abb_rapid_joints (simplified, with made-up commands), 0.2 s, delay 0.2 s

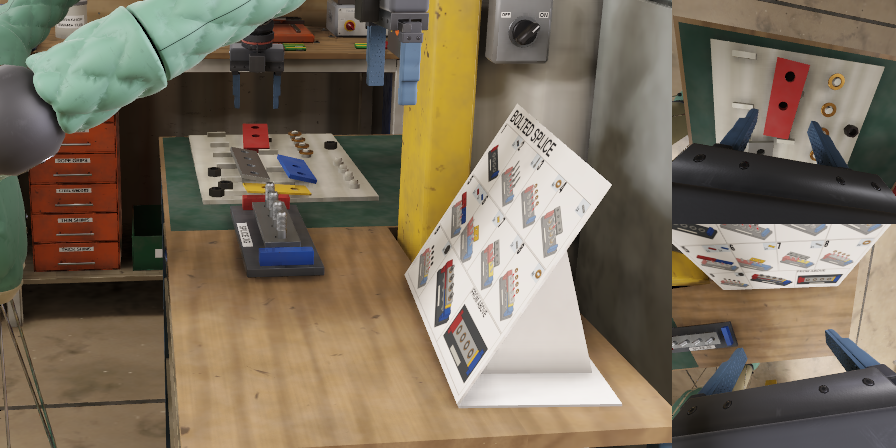R joints 161 73 -134 87 -74 116 -170, 605 -712 332, 0 0 -100, 0 -100 0, 110. L joints 134 54 -124 118 -72 86 134, 660 299 103, 2 11 -99, 98 -19 0, 70. Torso joints 479. Camera 164 -1978 581, 27 91 -30, 96 -28 3
T_ROB_R: MoveAbsJ [161.3,73.0,-134.0,86.7,-73.7,116.1,-170.0], v10, fine, tool0;
T_ROB_R: g_MoveTo 110.0;
T_ROB_L: MoveAbsJ [133.7,54.1,-124.2,117.9,-72.2,86.0,134.1], v10, fine, tool0;
T_ROB_L: g_MoveTo 69.9;
Set_torso [478.9];

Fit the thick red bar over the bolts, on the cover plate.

T_ROB_R: MoveAbsJ [161.3,72.9,-134.0,86.7,-73.7,116.1,-170.0], v10, fine, tool0;
T_ROB_L: MoveAbsJ [131.3,55.0,-125.0,118.7,-74.5,84.0,134.4], v200, fine, tool0;
